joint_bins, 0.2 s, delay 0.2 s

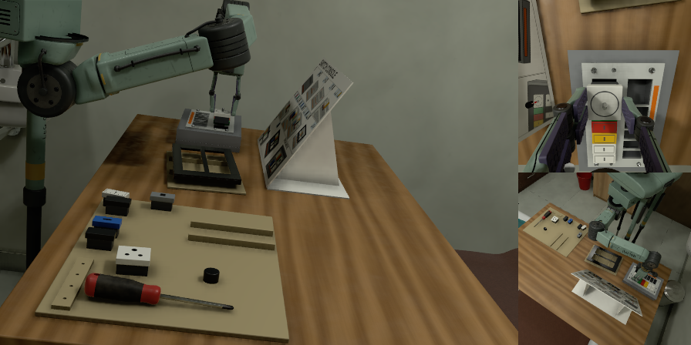R joints -17 110 -84 91 -70 95 3, 448 477 106, 0 0 -100, -96 -29 0, 44. Torso joints 583. Base. Camera 939 -1144 454, -21 93 -29, 96 26 14

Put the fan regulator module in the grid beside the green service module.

128 126 126 131 126 125 129 70 128 128 128 128
